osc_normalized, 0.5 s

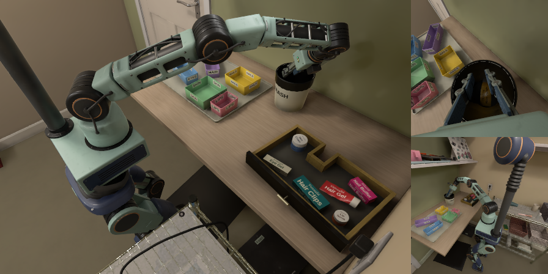R 700 -197 138, 29 57 -76, 89 -45 0, 33. Base. Camera -81 -650 712, 41 54 -73, 75 -65 -7

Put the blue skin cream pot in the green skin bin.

[0.000, 0.000, 0.087, 0.000, 0.000, 0.000, 0.53, 0.000, 0.000, 0.000]
